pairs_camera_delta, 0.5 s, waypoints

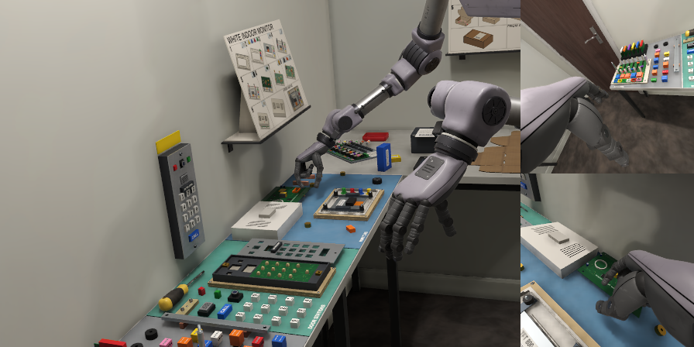R 155 34 1983, 5 100 -2, -99 6 14, 17, tips 15 25 124, 22 69 125, 5 44 74, -11 40 66, -27 37 59. L 251 102 986, 11 95 30, 93 -21 31, 96, tips 15 12 123, 26 -105 124, 5 -106 125, -16 -106 122, -40 -102 103. Base. Camera 706, -11 -95 -30

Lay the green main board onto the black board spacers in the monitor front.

R: position x=-81 y=+10 z=+33 rotation rx=-4.2 ry=+27.1 rz=+4.6 grip=-1 thumb thumb_x=+0 thumb_y=+0 thumb_z=+0 index index_x=+1 index_y=+0 index_z=+0 middle middle_x=+0 middle_y=+0 middle_z=+0 ring ring_x=+0 ring_y=+0 ring_z=-1 little little_x=+0 little_y=+0 little_z=+0 | L: position x=+0 y=+0 z=+0 | base forward=+0 left=+0 turn_left=+0.0
